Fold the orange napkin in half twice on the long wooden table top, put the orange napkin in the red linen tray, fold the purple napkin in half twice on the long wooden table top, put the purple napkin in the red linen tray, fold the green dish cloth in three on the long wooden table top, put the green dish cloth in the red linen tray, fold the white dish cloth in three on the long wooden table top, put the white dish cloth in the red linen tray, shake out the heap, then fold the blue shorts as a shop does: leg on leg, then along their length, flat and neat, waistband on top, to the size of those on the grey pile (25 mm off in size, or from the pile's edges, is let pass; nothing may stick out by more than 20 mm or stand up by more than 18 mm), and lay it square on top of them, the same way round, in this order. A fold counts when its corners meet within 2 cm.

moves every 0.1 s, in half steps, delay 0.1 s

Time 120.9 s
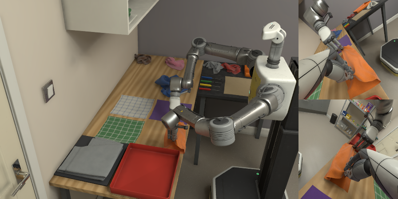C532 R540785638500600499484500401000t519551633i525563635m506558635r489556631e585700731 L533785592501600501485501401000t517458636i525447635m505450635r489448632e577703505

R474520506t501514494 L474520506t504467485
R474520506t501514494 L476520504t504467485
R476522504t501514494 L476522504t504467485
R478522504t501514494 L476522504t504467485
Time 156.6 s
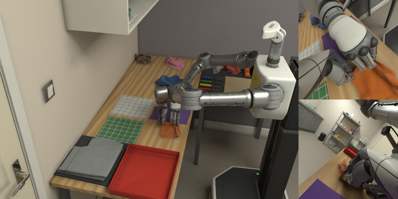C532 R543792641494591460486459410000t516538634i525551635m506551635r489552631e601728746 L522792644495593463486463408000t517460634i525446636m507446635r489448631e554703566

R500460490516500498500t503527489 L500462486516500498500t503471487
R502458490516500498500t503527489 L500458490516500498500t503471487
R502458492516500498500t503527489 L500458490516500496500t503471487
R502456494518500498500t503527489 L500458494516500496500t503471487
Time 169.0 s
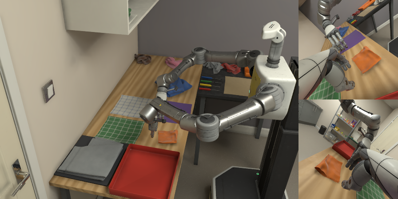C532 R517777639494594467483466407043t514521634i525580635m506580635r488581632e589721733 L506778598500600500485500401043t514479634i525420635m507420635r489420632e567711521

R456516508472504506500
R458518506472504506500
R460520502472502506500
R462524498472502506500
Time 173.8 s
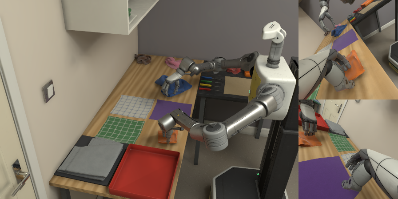C532 R538769699495600495405493468043t514521634i525580635m506580635r488581632e633745762 L528796602501600502495502400040t514477634i525422635m507421635r489420632e574717510

R526498540508520492500 L502518500
R520498532506516492500 L502514498
R514498518504510494500 L502508498
R508498508
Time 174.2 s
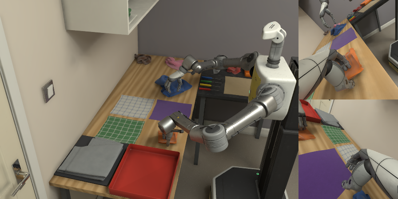C532 R543769706499600499402499480043t514521634i525580635m506580635r488581632e636743764 L528798602501600502495502400040t514477634i525422635m507421635r489420632e574718511

L502502500
R500498500500500500500
Lm499501500
hold
R502500498 Li500499501
R500500498
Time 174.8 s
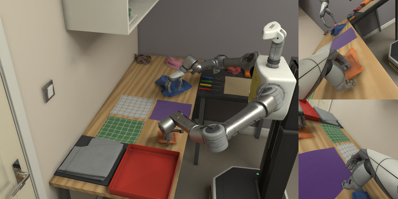C532 R543769706500600500402500481043t514521634i525580635m506580635r488581632e636743764 L528798602501600502495502400040t514477634i525422635m506421635r489420632e574718511

R500500498
R500500498
Li499498500
hold
Lt500498500i500502500m501501500r500502500
Lt501495500i500505500m501505500r500505500
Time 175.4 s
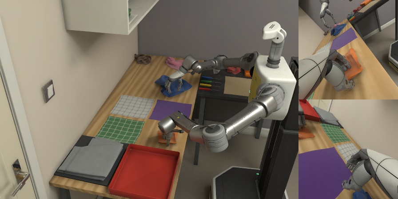C532 R543770706500600500402500481043t514521634i525580635m506580635r488581632e635744764 L528798602501600503495503400039t514477634i524422636m506422635r489421632e574718511

Li500506500r500505500
Lt501495500i500506500m500505500r500506500
Lt501496500i500506500m500505500r500506500
Lt501496500i500507500m500505500r500506500
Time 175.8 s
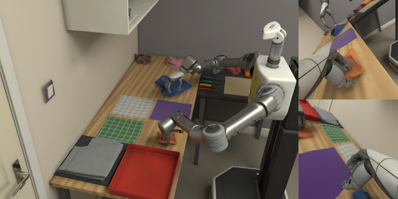C532 R543770706500600500402500481043t514521634i525580635m506580635r488581632e635744764 L528798603501600503495503400028t515471634i525428636m507428635r489428632e574719511

Lt501496500i500507499m500505500r500506500
Lt501496500i500507499m500505500r500506500
Lt501496500i500507500m500505500r500506500
Lt501496500i500505500m500505500r500506500
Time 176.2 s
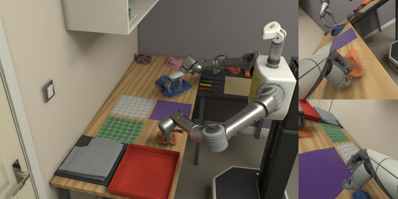C532 R543770706500600500402500481043t514521634i525580635m506580635r488581632e635744764 L528798603501600503495503400017t516467634i525435636m507434635r489436632e574719511

Lt501495500i500506500m500505500r500506500
Lt501495500i500507499m500505500r500506500
Lt501495500m500505500r500506500
Lt501494500i500507500m500505500r500506500
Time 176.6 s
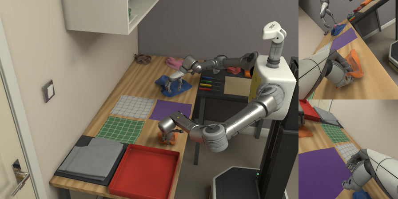C532 R543770706500600500402500481043t514521634i525580635m506580635r488581632e635744764 L528798602501600503495503400007t516463635i525441636m507440635r489443632e574718511

Lt501494500m500505500r500505499
Lt501492500i499507499m500506500
Lt501496499m500506499
Lt501491497i499505498m499502499r500501500
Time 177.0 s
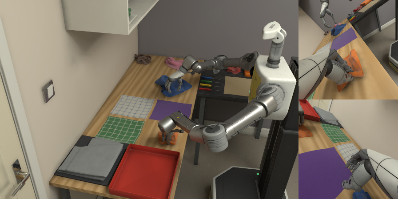C532 R543770706500600500402500481043t514521634i525580635m506580635r488581632e635744764 L528798602500600502495502400000t516462636i525446636m507445636r489448631e574718511

Lt502482494i498509496m499504497
Lt503474491i497513495m499506497
Lt503472490i496514494
Lt503473490
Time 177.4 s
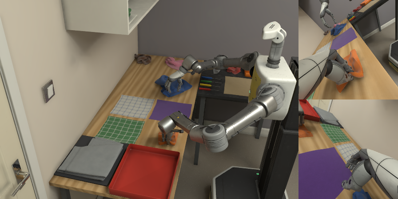C532 R543770706500600500402500481043t514521634i525580635m506580635r488581632e635744764 L528798602500600502495502400000t517460635i527448635m506446635r489449631e574718511

Lt503473490i494512495
Lt503473489
Lt503473490
Lt503473490i498515494
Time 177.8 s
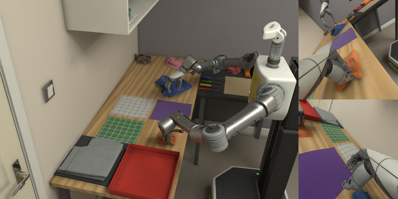C532 R543770706500600500402500481043t514521634i525580635m506580635r488581632e635744764 L528798602500600502495502400000t517460636i522446635m506447635r489449631e574718511

Lt503473490m500505497
Lt503473490
Lt503473490
Lt503472490
Lt503472490
Lt503472489
Lt503472489
Lt503473489
Lt503473489
Lt503473490
Lt503472490
Lt503472490
L502496498504500500500t503472489
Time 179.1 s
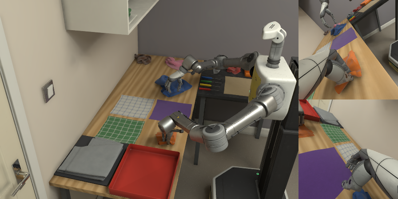C532 R543770706500600500402500481043t514521634i525580635m506580635r488581632e635744764 L528798602501600502495502400000t517461636i519446635m507448634r489449631e574718511

L502488498506500500500t503472489
L502474498510500500500t503472489e504492494
L500462500512500500500t503472489
L500456500514498500500t503472489
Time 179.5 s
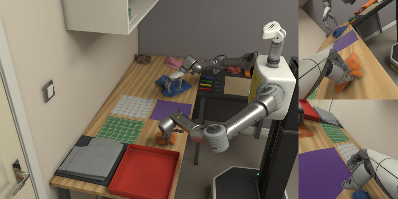C532 R543770706500600500402500481043t514521634i525580635m506580635r488581632e636743764 L528794602501600509495509401000t517461636i519446635m507448634r489449631e575717509

L500456500516496500500t503472489
L498452500518494500500t503472489
L498452500518492500500t503472489
L498454500518492500500t503472489
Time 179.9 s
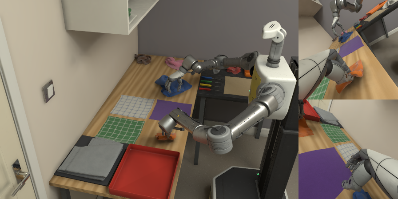C532 R543770706500600500402500481043t514521634i525580635m506580635r488581632e636743764 L527784603500598521499521402000t516461636i519446635m507448634r489449631e579716504

L496454500518492500500t503472489
L496456502518490500500t503472489
L496458502518490500500t503472489e512494486
L496460502516492500500t503472489
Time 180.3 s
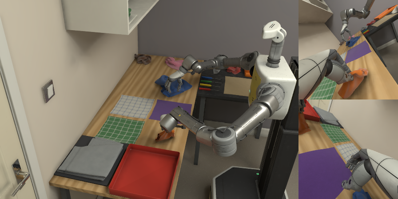C532 R543770706500600500402500481043t514521634i525580635m506580635r488581632e636743764 L526775604498594533506533406000t516461636i519446635m507448634r489449631e582714500

L496464502516492502500t503472489
L496472502512494500500t503472489
L498480500508496500500t503472489
L500488502t503472489
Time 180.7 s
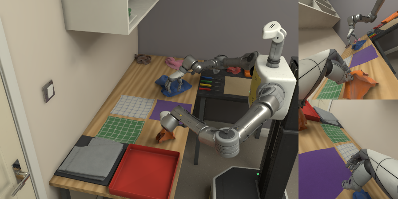C532 R543770706500600500402500481043t514521634i525580635m506580635r488581632e636743764 L525768605496591541510541409000t516461636i519446635m507448634r489449631e584714498

L502496500502500500500t503472489
L502498500502500500500t503472489
L502498500t503472489
Lt503472489
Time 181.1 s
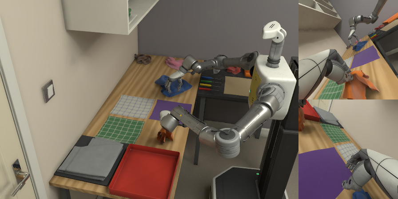C532 R543770706500600500402500481043t514521634i525580635m506580635r488581632e636743764 L525768605496591542510542410000t516461636i519446635m507448634r489449631e585715498

Lt503472489
Lt503472489
Lt503472489
Lt503472489
Lt503472489
L502494500500498500500t503472489
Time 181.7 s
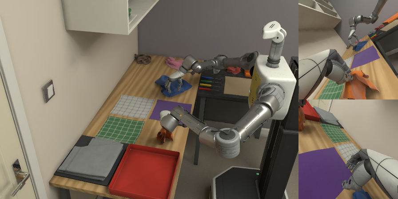C532 R543770706500600500402500481043t514521634i525580635m506580635r488581632e636743764 L525768605496591542510542410000t516461636i519446635m507448634r489449631e585715498

L498484498500494500500t503472489
L492472496498490500500t503472489
L486458494496486500500t503472489
L482450492496480500500t503472489
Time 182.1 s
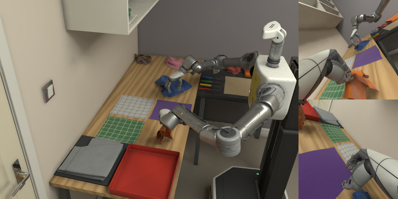C532 R543770706500600500402500481043t514521634i525580635m506580635r488581632e636743764 L522763604493591540517541410000t516461636i518446635m507448634r489449631e585709497

L480446490496476500500t503472489
L476450486494474500500t503472489e502434498
L474464484496474498500t503472489e500440502
L472478482496474498500t503472489e500462502
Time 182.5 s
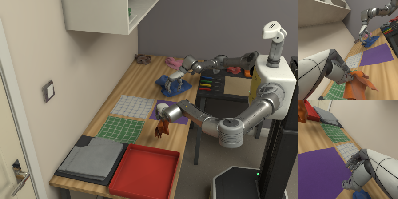C532 R543770706500600500402500481043t514521634i525580635m506580635r488581632e636743764 L517753601487593535533538413000t516461636i518446635m507448634r489449631e586696496

L472486480498472500500t503472489e502484500
L472488476500472502500t503472489
L472492472500474500500t503472489
L470492470500474500500t503472489
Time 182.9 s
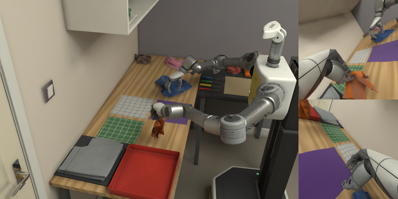C532 R543770706500600500402500481043t514521634i525580635m506580635r488581632e636743764 L510751596482593531550536421000t516461636i518446635m507448634r489449631e587695495

L468492470500472500500t503472489
L468494468498472500500t503472489
L468494466498472500500t503472489
L468494466500474500500t503472489
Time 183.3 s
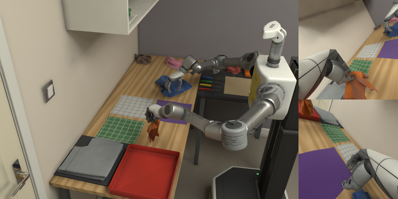C532 R543770706500600500402500481043t514521634i525580635m506580635r488581632e636743764 L502750589477594526565535432000t517461636i518446635m507448634r489449631e589701493

L466496466500474500500t503472489
L466496466498474502500t503472489
L468496466498472502500t503472489
L468498466498472500500t503472489
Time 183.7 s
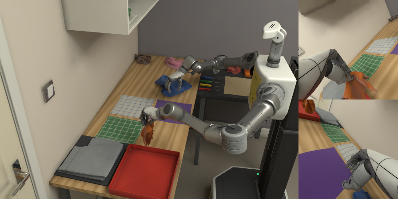C532 R543770706500600500402500481043t514521634i525580635m506580635r488581632e636743764 L494749581472594520577535446000t517461636i518446635m507448634r489449631e589706493

L468500468498474500500t503472489
L468504470500474502500t503472489
L468520470500474504500t503472489
L470532470500474504500t503472489
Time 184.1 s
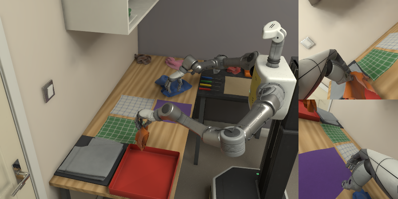C532 R543770706500600500402500481043t514521634i525580635m506580635r488581632e636743764 L487751574468594515586535462000t517461636i518446635m507448634r489449631e588711494

L472540472500476504500t503472489e490544516
L476538476500478504500t503472489e490540516
L482532484500484504500t503472489
L488520488500488502500t503472489
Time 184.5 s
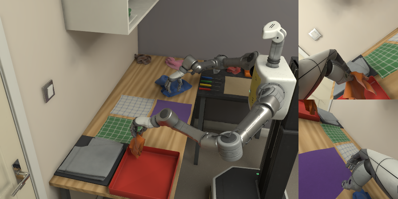C532 R543770706500600500402500481043t514521634i525580635m506580635r488581632e636743764 L481759569465593510590537476000t517461636i518446635m507448634r489449631e587719497

Lt503472489
Lt503472489
L502498502500500502500t503472489
Lt503472489
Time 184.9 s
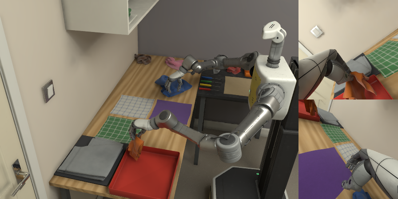C532 R543770706500600500402500481043t514521634i525580635m506580635r488581632e636743764 L480761568464593509590537478000t517461636i518446635m507448634r489449631e587721497

L502498500t503472489
Lt503472489
Lt503472489
Lt503472489
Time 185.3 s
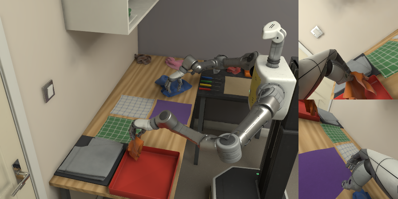C532 R543770706500600500402500481043t514521634i525580635m506580635r488581632e636743764 L480761568464593509590537478000t517461636i518446635m507448634r489449631e587721497

L504500500t503472489
L506504500t503472489
L512510498500500502500t503472489
L518518496502500506500t503472489
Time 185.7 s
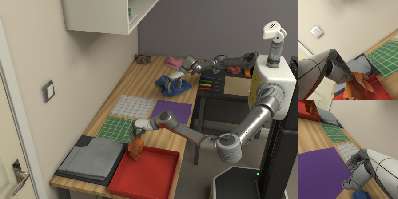C532 R543770706500600500402500481043t514521634i525580635m506580635r488581632e636743764 L481762568463593509590538478000t517461636i518446635m507448634r489449631e588722497

L522522494502500508500t503472489
L526526494502500508500t503472489
L528528494502500506500t503472489
L528526496t503472489
